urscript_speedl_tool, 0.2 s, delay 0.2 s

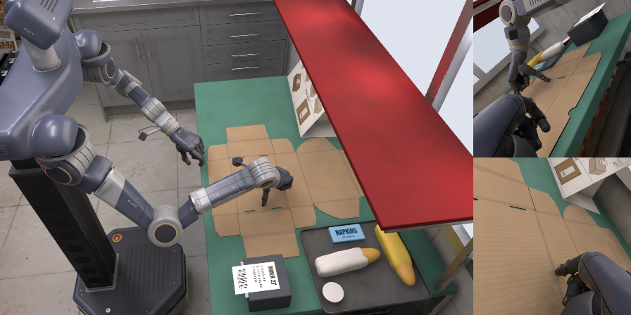R 109 962 778, 0 100 0, 57 0 82, 72, tips 15 -12 123, 16 106 124, 6 43 74, -10 40 67, -22 39 60. L -161 946 889, 28 94 -20, -77 34 54, 29, tips 15 -16 117, 16 -76 112, 6 -43 73, -10 -40 65, -21 -39 59. Base. Camera 982, -1 72 70, 100 1 0

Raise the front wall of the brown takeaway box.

speedl(in_tool([0.000, 0.000, 0.000, 0.00, 0.00, 0.00]), a=5) # right
rq_move(64) # right
set_thumb([0.000, 0.000, 0.000]) # right
set_index([0.000, 0.000, 0.000]) # right
set_middle([0.000, 0.000, 0.000]) # right
set_ring([0.000, 0.000, 0.000]) # right
set_little([0.000, 0.000, 0.000]) # right
speedl(in_tool([0.000, 0.000, 0.000, 0.00, 0.00, 0.00]), a=5) # left
rq_move(174) # left
set_thumb([0.001, 0.012, 0.001]) # left
set_index([0.002, -0.005, -0.012]) # left
set_middle([0.000, 0.000, 0.000]) # left
set_ring([0.000, 0.000, 0.000]) # left
set_little([0.000, 0.000, 0.000]) # left
set_base([0.000, 0.000, 0.00])
